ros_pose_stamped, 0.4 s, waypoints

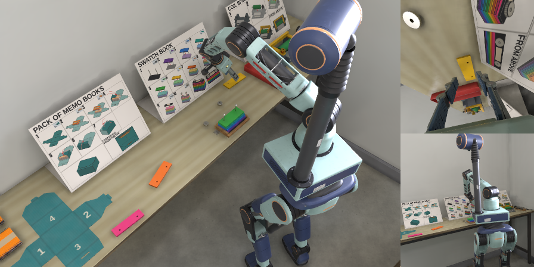R 629 -5 72, 17 -53 -83, 95 30 0, 55. Base. Camera -588 758 1292, 59 -29 -76, -45 -89 -1
pose: {position: {x: 0.6291, y: -0.0045, z: 0.0717}, orientation: {x: 0.564, y: 0.773, z: -0.170, w: 0.235}}
gripper: {position: 0.0549}
base: {forward: 0.0000, left: 0.0000, turn_left: 0.000}

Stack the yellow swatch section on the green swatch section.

pose: {position: {x: 0.6439, y: -0.0370, z: 0.0265}, orientation: {x: 0.567, y: 0.769, z: -0.174, w: 0.238}}
